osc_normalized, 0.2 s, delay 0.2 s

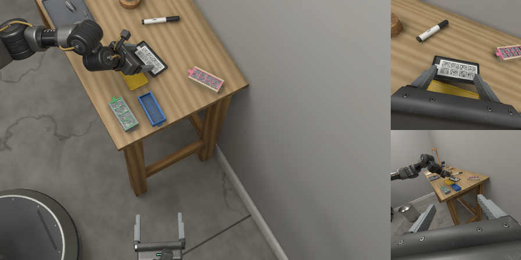R 540 -319 1032, 44 86 -24, 89 -45 4, 99. L 760 212 891, 71 11 -69, 15 -99 0, 88. Camera 427 -527 2282, 24 28 -93, 86 -50 7

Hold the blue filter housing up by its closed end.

[0.134, 0.283, -0.081, -0.106, 0.036, 0.103, -0.20, 0.013, 0.052, 0.010, -0.001, 0.011, -0.333, 0.14]
